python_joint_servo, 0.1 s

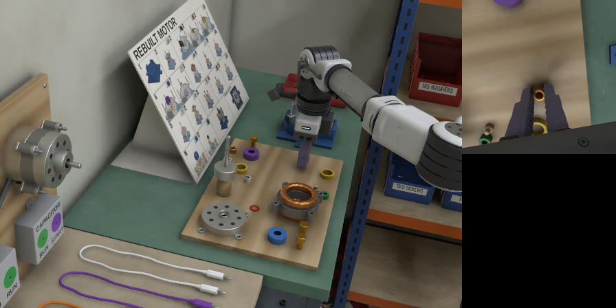R joints -67 95 87 125 84 90 127, 631 32 31, 0 1 -100, -9 -100 -1, 15. Torso joints 587. Camera 635 1193 737, 11 -84 -53, -98 -18 8
arm.servo_j([-1.177, 1.664, 1.515, 2.186, 1.467, 1.566, 2.218])
arm.gripper.move(0.015)
torso.move(0.587)

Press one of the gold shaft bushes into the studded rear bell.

arm.servo_j([-1.175, 1.681, 1.484, 2.182, 1.436, 1.582, 2.217])
arm.gripper.move(0.010)
